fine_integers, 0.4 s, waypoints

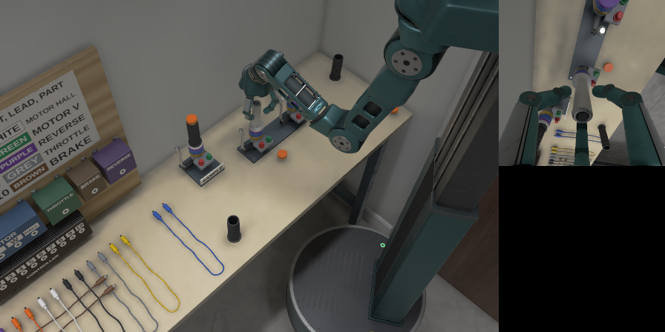R 443 -149 192, 0 2 -100, -69 72 2, 39, tips 0 -28 152, 24 14 153, -24 14 153. Base. Camera 210 829 1338, 15 -55 -82, -97 -24 -1
44289,-14916,19220,-11724,29109,309,3925,0,-2784,15249,2419,1397,15260,-2425,1400,15272,0,0,0

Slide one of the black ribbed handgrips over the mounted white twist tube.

44355,-14369,23800,-11732,29105,304,3881,0,-2777,15257,2391,1394,15267,-2398,1427,15288,-16,0,-2
